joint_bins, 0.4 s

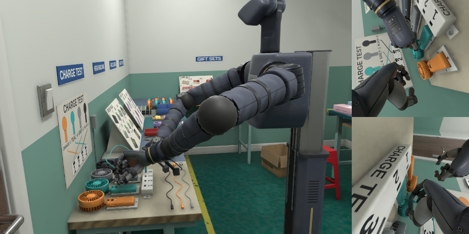R joints 67 14 -107 73 -20 -23 38, 653 63 41, 84 0 -54, 4 100 6, 0, tips 17 37 106, 19 56 108, 6 45 62, -10 43 55, -22 42 51. L joints 80 46 -116 107 -9 -55 38, 619 213 115, 72 50 -49, -57 82 1, 12, tips 17 -28 106, 18 -66 107, 6 -44 74, -10 -40 66, -21 -39 59. Torso joints 709. Base. Camera 397 1113 521, 1 -98 -21, -100 -1 -3

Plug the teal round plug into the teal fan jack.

128 128 128 128 128 128 128 0 128 128 128 128 128 128 128 128 128 128 128 128 128 128 128 128 128 128 128 128 128 128 31 128 128 128 128 128 128 128 128 128 128 128 128 128 128 128 128 128 128 128
